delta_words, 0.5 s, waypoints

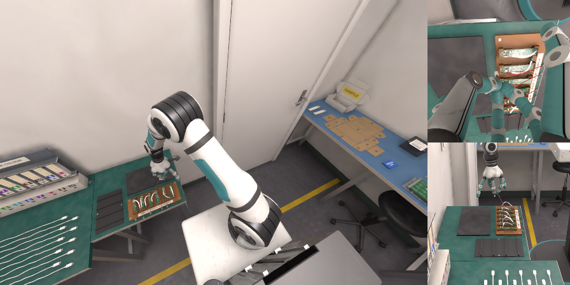R -295 810 408, -4 99 -13, -53 -13 -84, 0, tips 0 -6 142, 90 -29 145, 6 6 143, -6 5 143, -90 -29 145. Base. Camera 1731, 0 77 63, 100 0 0

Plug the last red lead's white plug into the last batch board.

R down 11 near 17 tipnear 9 ccw 45t500501499i500499500m497499498r503499499l500500500
